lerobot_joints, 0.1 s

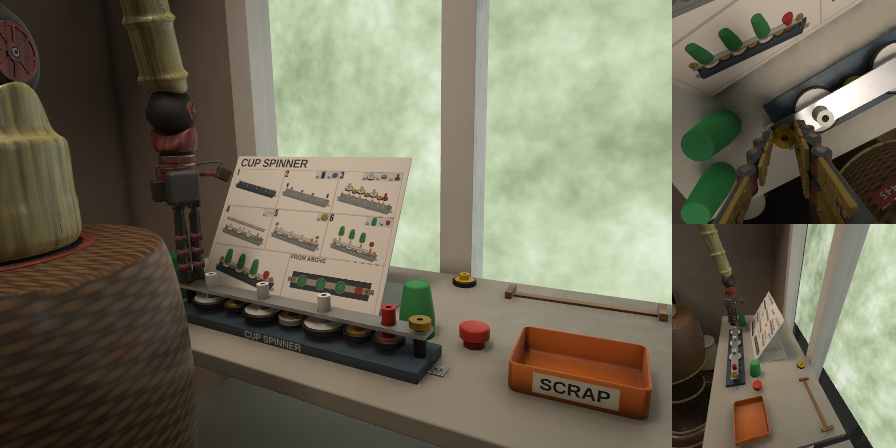R joints -8 7 41 116 0 15 -132, 407 56 85, 0 0 -100, -65 -76 0, 27. Torso joints 260. Camera -302 -488 338, 92 33 -21, 33 -94 -4
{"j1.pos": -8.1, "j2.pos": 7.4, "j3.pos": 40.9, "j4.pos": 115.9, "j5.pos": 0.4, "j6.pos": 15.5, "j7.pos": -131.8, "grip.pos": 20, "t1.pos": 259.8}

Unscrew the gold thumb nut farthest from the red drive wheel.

{"j1.pos": -7.9, "j2.pos": 7.4, "j3.pos": 40.8, "j4.pos": 115.8, "j5.pos": 0.5, "j6.pos": 15.7, "j7.pos": -154.8, "grip.pos": 28, "t1.pos": 259.8}
